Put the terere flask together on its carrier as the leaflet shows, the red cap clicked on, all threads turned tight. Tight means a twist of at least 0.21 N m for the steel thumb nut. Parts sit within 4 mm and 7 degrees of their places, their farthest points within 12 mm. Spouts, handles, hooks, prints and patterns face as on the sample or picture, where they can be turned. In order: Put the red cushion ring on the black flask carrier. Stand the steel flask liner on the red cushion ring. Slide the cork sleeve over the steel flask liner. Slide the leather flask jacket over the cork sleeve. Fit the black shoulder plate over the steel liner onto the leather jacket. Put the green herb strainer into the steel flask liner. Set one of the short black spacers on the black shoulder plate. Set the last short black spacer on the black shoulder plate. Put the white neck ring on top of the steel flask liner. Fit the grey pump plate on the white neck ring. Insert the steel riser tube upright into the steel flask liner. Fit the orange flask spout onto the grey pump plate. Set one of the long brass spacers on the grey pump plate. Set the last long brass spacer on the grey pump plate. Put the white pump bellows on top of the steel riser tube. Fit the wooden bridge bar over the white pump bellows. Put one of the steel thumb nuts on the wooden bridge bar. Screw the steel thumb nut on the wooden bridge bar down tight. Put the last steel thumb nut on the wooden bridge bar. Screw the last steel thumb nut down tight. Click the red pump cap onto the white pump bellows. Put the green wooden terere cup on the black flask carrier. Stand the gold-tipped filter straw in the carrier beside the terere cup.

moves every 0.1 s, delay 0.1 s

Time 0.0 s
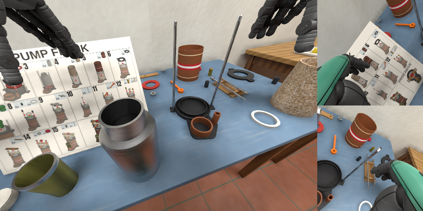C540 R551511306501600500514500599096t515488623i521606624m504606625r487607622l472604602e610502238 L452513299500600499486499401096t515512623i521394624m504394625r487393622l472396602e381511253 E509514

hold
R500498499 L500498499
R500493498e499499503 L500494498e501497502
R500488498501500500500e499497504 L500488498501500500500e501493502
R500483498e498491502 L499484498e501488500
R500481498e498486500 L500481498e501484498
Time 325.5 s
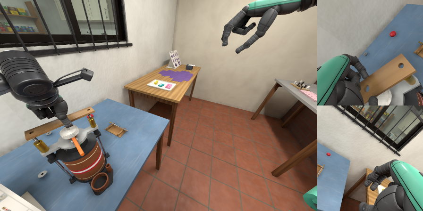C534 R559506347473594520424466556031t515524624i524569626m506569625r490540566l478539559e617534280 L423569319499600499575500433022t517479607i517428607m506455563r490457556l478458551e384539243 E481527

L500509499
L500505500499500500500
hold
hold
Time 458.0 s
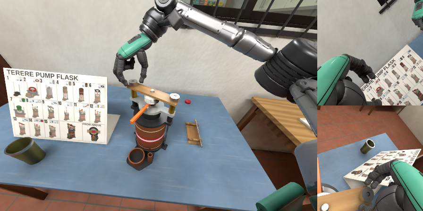C540 R482544333500600500410500457038t515520624i524573625m507573626r490540566l478539560e574517307 L386502277509594533472534410040t515481624i524426626m506426625r490459566l479461560e377531191 E481527

R499501500500450499500e448501506
R499501499500458499500
R500500499500469499500
R501500500500483499500
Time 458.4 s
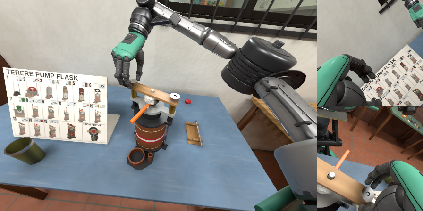C540 R482544334500600500454500411038t515520624i524573625m507573626r490540566l478539560e555518310 L386502277509594533472534410040t515481624i524426626m506426625r490459566l479461560e378531191 E481527

hold
R500500500501499500500
hold
hold
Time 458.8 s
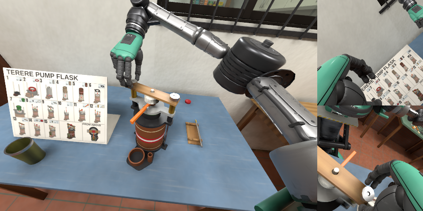C540 R482544334500600500464500407038t515520624i524573625m507573626r490540566l478539560e550519310 L386502277509594533472534410040t515481624i524426626m506426625r490459566l479461560e377531191 E481527

Rt500503500i500498500m500496500
Rt500505500i500495500m500494500
Rm500494500
Rt500504500i500495500m500494500
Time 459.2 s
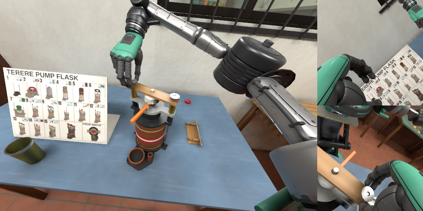C540 R482544334500600500464500407031t515524624i524570625m507569626r490540566l478539560e550519310 L386502277510594533472534410040t515481624i524426626m506426625r490459566l479461560e378531191 E481527

Rt500504500i500495500m500499499
Rt500504500i500495500
Rt499500500i500499500m500498499
Rt500508498i499496499m499494499r500500499l501500499
Rt502517495i499491497m499490497r500500497l501500497
